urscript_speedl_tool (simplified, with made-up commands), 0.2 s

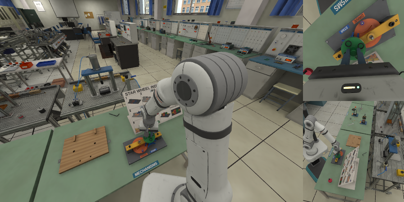R -17 610 367, -1 100 0, -100 -1 5, 20. Base. Camera 716, 0 65 76, 100 0 0

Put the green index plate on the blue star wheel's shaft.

speedl(in_tool([0.000, 0.000, -0.014, 0.00, 0.00, 0.00]), a=5)
rq_move(255)
set_base([0.000, 0.000, 0.00])
